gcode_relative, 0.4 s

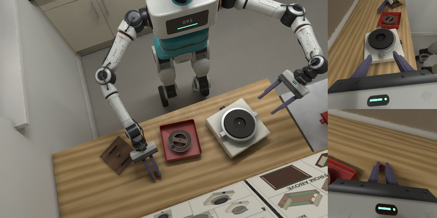R 754 -335 20, 80 19 -58, 23 -97 0, 21. L 586 262 160, 20 -70 -68, -96 -28 0, 80. Base. Camera 887 -204 1181, -38 -1 -93, 24 97 -10

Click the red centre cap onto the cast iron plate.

T1 G91 G1 X0.1 Y-1.0 Z2.0 A0.0 B0.0 C0.0 S0.0
